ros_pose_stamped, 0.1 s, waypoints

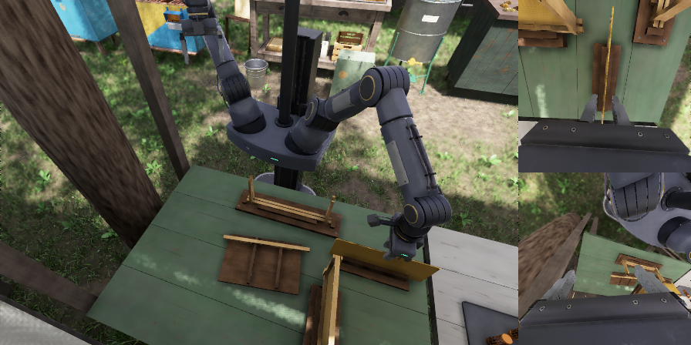R 205 -216 449, 24 17 -96, -57 82 0, 110. L 419 557 148, -3 -1 -100, -98 -19 4, 26. Base. Camera 868 404 845, -56 -35 -75, -51 86 -2
right_pose: {position: {x: 0.2051, y: -0.2157, z: 0.4492}, orientation: {x: -0.293, y: 0.944, z: 0.044, w: 0.143}}
right_gripper: {position: 0.1100}
left_pose: {position: {x: 0.4194, y: 0.5570, z: 0.1480}, orientation: {x: 0.772, y: -0.635, z: -0.010, w: 0.015}}
left_gripper: {position: 0.0261}
base: {forward: 0.0000, left: 0.0000, turn_left: 0.000}

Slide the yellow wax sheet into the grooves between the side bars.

right_pose: {position: {x: 0.2049, y: -0.2153, z: 0.4493}, orientation: {x: -0.289, y: 0.946, z: 0.047, w: 0.139}}
left_pose: {position: {x: 0.4196, y: 0.5568, z: 0.1243}, orientation: {x: 0.772, y: -0.635, z: -0.014, w: 0.011}}
base: {forward: -0.0003, left: 0.0002, turn_left: 0.000}
